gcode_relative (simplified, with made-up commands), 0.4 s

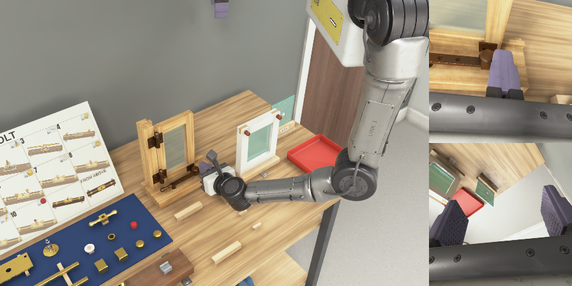R 296 -343 438, 0 0 -100, 0 -100 0, 94. L 383 -12 68, 45 -87 -22, -89 -46 0, 0. Camera 461 921 977, -9 -75 -65, -99 12 0

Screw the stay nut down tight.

T2 G91 G1 X13.2 Y4.6 Z0.6 A3.2 B1.6 C-11.8 S26.3
